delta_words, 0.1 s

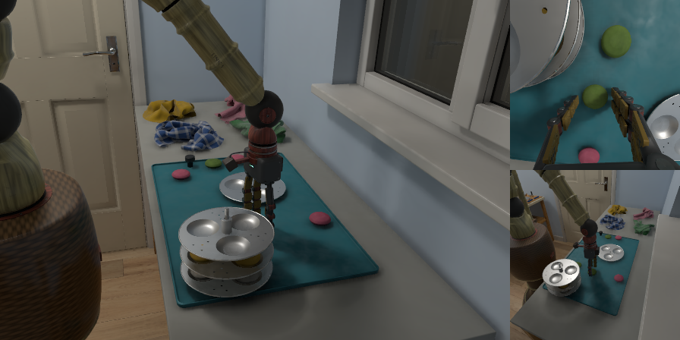R 26 572 916, 0 100 0, -48 0 88, 66. Base. Camera 617, 1 43 90, 100 -3 0

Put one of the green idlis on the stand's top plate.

R down 11 tipaway 0 close 20 B500500500
